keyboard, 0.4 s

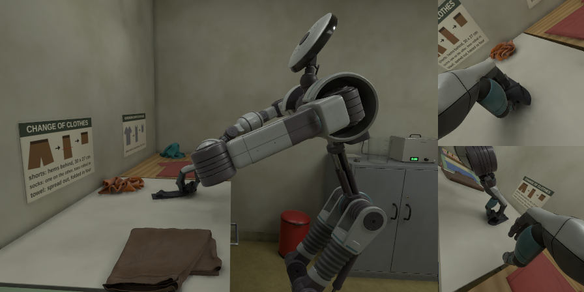R -46 346 1420, -25 94 -23, -71 -34 -62, 46, tips 22 25 153, 30 91 154, 6 91 154. L -146 426 1197, -10 99 2, 99 11 -10, 11, tips 23 -43 150, 30 -74 152, 6 -76 152. Base. Camera 1291, 0 16 99, 100 -2 0

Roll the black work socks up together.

R> x1 L> d5 s1 x11 thumb -2 13 5 index 0 -5 2 middle 0 -1 3
